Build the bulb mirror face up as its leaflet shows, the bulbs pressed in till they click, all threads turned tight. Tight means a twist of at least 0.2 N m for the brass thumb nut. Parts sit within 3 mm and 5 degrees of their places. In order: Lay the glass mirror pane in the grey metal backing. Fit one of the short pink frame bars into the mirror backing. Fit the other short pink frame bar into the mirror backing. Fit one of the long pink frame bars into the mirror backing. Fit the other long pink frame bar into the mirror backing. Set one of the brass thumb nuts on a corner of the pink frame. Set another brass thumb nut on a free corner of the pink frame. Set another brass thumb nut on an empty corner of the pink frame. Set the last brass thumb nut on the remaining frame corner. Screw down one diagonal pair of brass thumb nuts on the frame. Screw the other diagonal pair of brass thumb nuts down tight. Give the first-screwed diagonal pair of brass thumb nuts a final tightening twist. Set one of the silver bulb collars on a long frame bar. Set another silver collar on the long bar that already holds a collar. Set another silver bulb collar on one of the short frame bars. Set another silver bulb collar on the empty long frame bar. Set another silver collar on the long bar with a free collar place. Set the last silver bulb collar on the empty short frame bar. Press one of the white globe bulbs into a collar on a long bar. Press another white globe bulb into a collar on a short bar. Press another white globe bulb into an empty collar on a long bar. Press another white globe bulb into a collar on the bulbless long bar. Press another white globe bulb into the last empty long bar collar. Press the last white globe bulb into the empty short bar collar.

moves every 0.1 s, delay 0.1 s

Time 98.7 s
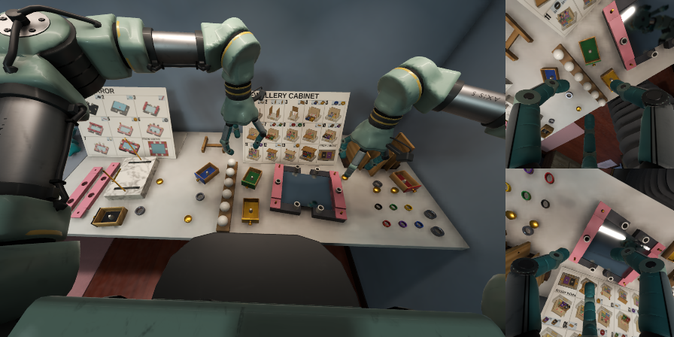C550 R575596335501600499401501517070t500457647i538521647m463521647e624540286 L489584346499600500598501482070t500543646i537479647m463478647e424521321 E502550

B500503501
B502513504
B503527509
B505541513
B505552517
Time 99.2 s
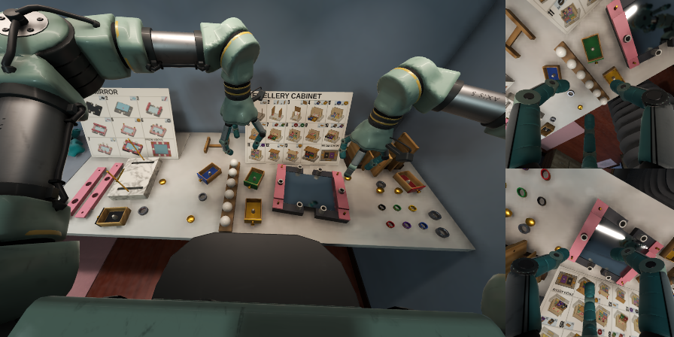C550 R573597335500600499401500517070t500457647i538521647m463521647e621540287 L488584346498600500598502482070t500543646i537479647m463478647e420521321 E502550

B507560520
B507565522
B507565522
B506562520
B505554518
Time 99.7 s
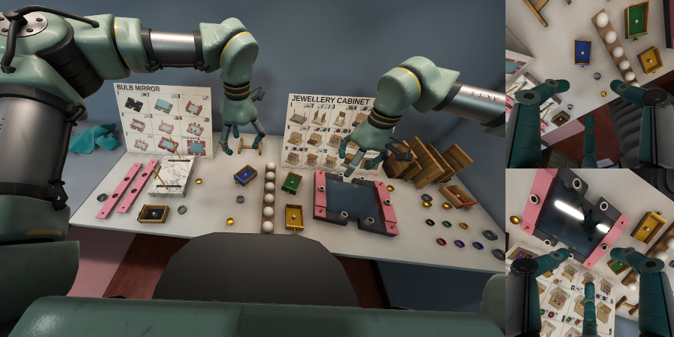C550 R574596335501600499401502517070t500457647i538521647m463521647e625540286 L489585346499600500598501482070t500543646i537479647m463478647e424521320 E502550

L502498498 B505544515
B504532511
B502518506
B501509503
B503513505
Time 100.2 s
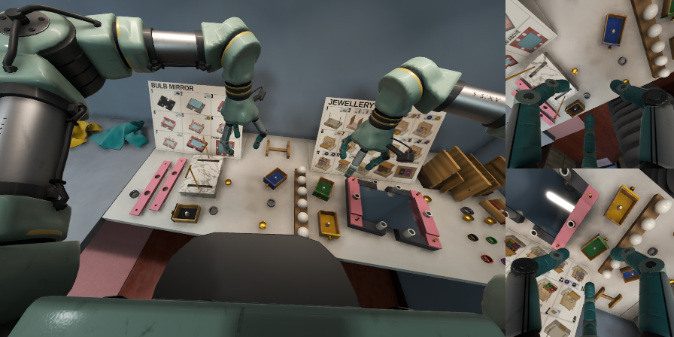C550 R576596334502600498401502517070t500457647i538521647m463521647e626540285 L490585346499600500598500482070t500543646i537479647m463478647e426520320 E502550

B507526509
B510541514
B513552518
B514560521
B515564522
